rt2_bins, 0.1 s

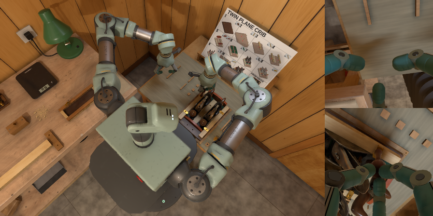R 498 57 137, 0 0 -100, 100 3 0, 10, tips 0 -14 147, 9 3 144, -12 8 147. L 427 287 151, 0 0 -100, 34 -94 0, 40, tips 0 28 133, 24 -14 132, -24 -14 133. Base. Camera -53 -159 1153, 28 27 -92, 70 -72 0

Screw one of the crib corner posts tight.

0 128 128 128 127 128 88 227 128 128 128 128 128 128 128 128 128 128 128 128 128 128 128 183 128 128 128 128 128 128 128 128 128 128 128 128
